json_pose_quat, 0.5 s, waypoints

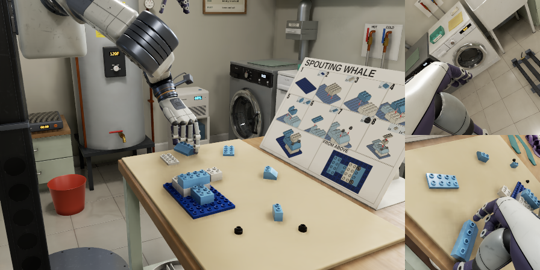R 330 -349 31, 1 0 -100, 25 -97 0, 52, tips 15 1 124, 15 93 125, 7 44 74, -10 41 65, -21 39 59. L 560 255 400, 0 0 -100, -100 0 0, 96, tips 15 12 123, 21 -106 124, 4 -106 125, -13 -107 122, -28 -104 102. Base. Camera -79 -1262 390, 43 85 -31, 89 -45 0
{"right": {"position": [0.330, -0.349, 0.031], "rotation": [0.001, -0.992, -0.126, -0.004], "gripper": 0.052, "thumb": [0.015, 0.001, 0.124], "index": [0.015, 0.093, 0.125], "middle": [0.007, 0.044, 0.074], "ring": [-0.010, 0.041, 0.065], "little": [-0.021, 0.039, 0.059]}, "left": {"position": [0.560, 0.255, 0.400], "rotation": [0.000, 0.708, -0.707, 0.000], "gripper": 0.096, "thumb": [0.015, 0.012, 0.123], "index": [0.021, -0.106, 0.124], "middle": [0.004, -0.106, 0.125], "ring": [-0.013, -0.107, 0.122], "little": [-0.028, -0.104, 0.102]}, "base": [0.000, 0.000, 0.000]}

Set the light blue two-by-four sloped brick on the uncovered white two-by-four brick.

{"right": {"position": [0.331, -0.349, 0.028], "gripper": 0.025, "thumb": [0.015, 0.015, 0.124], "index": [0.016, 0.080, 0.125], "middle": [0.007, 0.043, 0.073], "little": [-0.021, 0.040, 0.059]}}
